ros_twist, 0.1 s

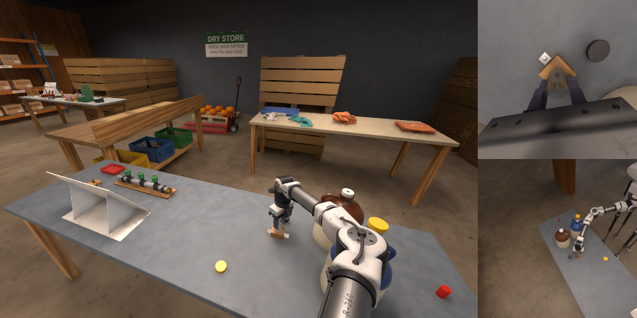R 877 72 70, 0 -1 -100, 86 -51 1, 37. Base. Camera 255 33 727, 82 32 -47, 36 -93 0

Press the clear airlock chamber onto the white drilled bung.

twist: {linear: {x: 0.000, y: 0.001, z: 0.167}, angular: {x: 0.00, y: 0.00, z: 0.00}}
gripper: {position: 0.000}
cmd_vel: {linear: {x: 0.000, y: 0.000}, angular: {z: 0.00}}
